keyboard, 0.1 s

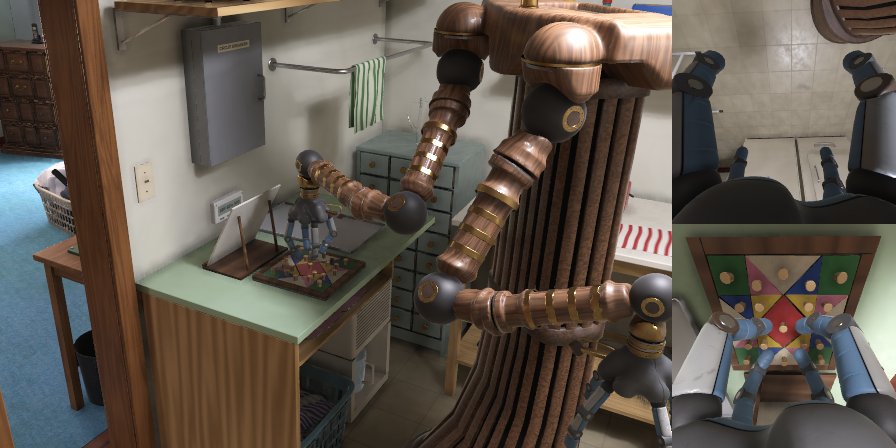R -75 875 1832, 0 100 0, -96 0 -27, 52, tips 0 -36 179, 36 0 179, 0 35 179, -36 0 178. L 539 822 955, 0 100 0, -23 0 97, 195, tips 0 110 179, 110 0 179, 0 -110 179, -110 0 179. Base. Camera 959, 0 39 92, 100 -1 0

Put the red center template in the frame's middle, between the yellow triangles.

R> r20 z2
